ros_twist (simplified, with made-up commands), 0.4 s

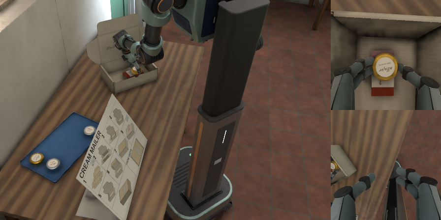R 346 -218 993, 6 12 -99, -45 -88 -14, 44, tips 0 -31 146, 12 30 146, -12 30 146. L 471 99 827, -1 -34 -94, -100 4 0, 48, tips 0 32 145, 12 -32 147, -12 -33 146. Base. Camera -810 825 1944, 58 -43 -70, -56 -83 5

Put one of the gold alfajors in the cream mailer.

right_twist: {linear: {x: 0.000, y: 0.000, z: 0.000}, angular: {x: 0.00, y: 0.00, z: 0.00}}
right_gripper: {position: 0.045}
right_thumb: {thumb_x: 0.000, thumb_y: 0.000, thumb_z: 0.000}
right_index: {index_x: 0.000, index_y: 0.000, index_z: 0.000}
right_middle: {middle_x: 0.000, middle_y: 0.000, middle_z: 0.000}
left_twist: {linear: {x: 0.000, y: 0.001, z: -0.001}, angular: {x: 0.00, y: 0.00, z: 0.00}}
left_gripper: {position: 0.057}
left_thumb: {thumb_x: 0.000, thumb_y: 0.050, thumb_z: 0.008}
left_index: {index_x: 0.000, index_y: -0.043, index_z: 0.006}
left_middle: {middle_x: 0.000, middle_y: -0.043, middle_z: 0.005}
cmd_vel: {linear: {x: 0.000, y: 0.000}, angular: {z: 0.000}}
